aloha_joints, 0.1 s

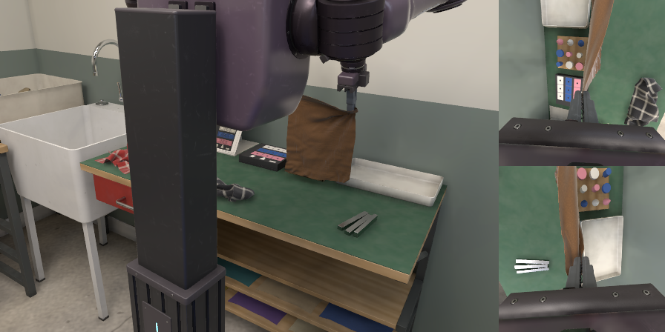R joints 105 16 -109 82 -70 2 64, 585 -47 1113, 26 2 -97, 97 4 26, 2. L joints 113 32 -116 94 -68 4 64, 577 158 1132, 26 1 -97, -96 -4 -26, 2. Torso joints 875. Base. Camera -565 -488 1404, 76 53 -38, 58 -81 2
[1.965, 0.557, -2.019, 1.636, -1.196, 0.076, 1.114, 0.02, 1.828, 0.280, -1.902, 1.439, -1.225, 0.042, 1.125, 0.02, 0.875, 0.000, 0.000, 0.000]

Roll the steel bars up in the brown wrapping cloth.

[1.947, 0.550, -2.026, 1.617, -1.181, 0.067, 1.103, 0.05, 1.811, 0.271, -1.911, 1.416, -1.210, 0.034, 1.113, 0.01, 0.875, 0.000, 0.000, 0.000]
